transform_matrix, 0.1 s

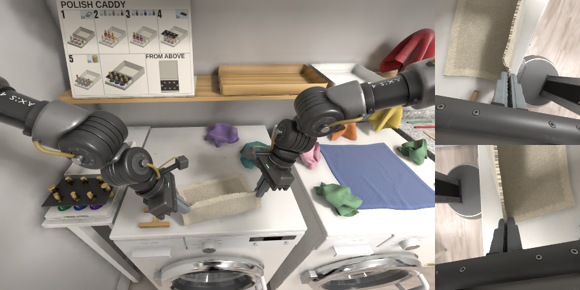R 448 -147 88, -9 29 -95, 98 20 -3, 3. L 403 73 95, 6 -44 -90, -98 -20 3, 4. Base. Head -3 41. Camera 135 -4 558, 75 -4 -66, -5 -100 0
right matrix: -0.182 0.979 -0.091 0.448 0.937 0.200 0.285 -0.147 0.297 -0.034 -0.954 0.088; gripper: 0.003
left matrix: 0.196 -0.979 0.060 0.403 -0.876 -0.203 -0.437 0.073 0.440 0.033 -0.897 0.095; gripper: 0.004
base: 0.000 0.000 0.000
head: -0.052 0.720

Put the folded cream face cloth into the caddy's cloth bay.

right matrix: -0.163 0.975 -0.150 0.466 0.942 0.200 0.272 -0.143 0.295 -0.097 -0.951 0.085; gripper: 0.000
left matrix: 0.224 -0.975 0.005 0.421 -0.870 -0.202 -0.450 0.078 0.439 0.096 -0.893 0.092; gripper: 0.002
head: -0.051 0.719
